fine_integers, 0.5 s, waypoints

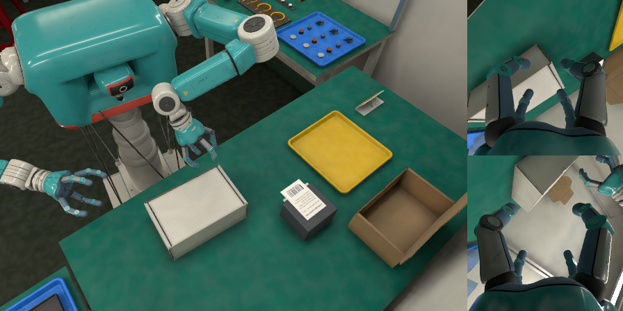R 401 -178 138, 65 75 -12, 8 9 99, 106, tips 0 -59 123, 59 0 123, 0 60 123, -60 0 123. L 431 150 139, 38 29 -88, -38 91 13, 65, tips 0 39 123, 39 0 123, 0 -39 123, -39 0 123. Base. Camera 982 -61 941, -51 28 -81, 48 88 0
40081,-17750,13847,7243,19300,17090,10559,0,-5930,12333,5914,0,12336,0,5969,12303,-5968,0,12307,43061,14976,13911,-4831,26385,3038,6469,0,3911,12292,3860,0,12324,0,-3898,12310,-3886,0,12317,0,0,0

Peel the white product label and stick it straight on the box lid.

40078,-17738,13848,7242,19302,17086,10553,0,-5939,12251,5908,0,12343,0,5905,12281,-5904,0,12285,51492,26276,12922,2475,21400,5430,3782,0,2454,12310,2484,0,12315,0,-2522,12301,-2559,0,12305,5,0,1
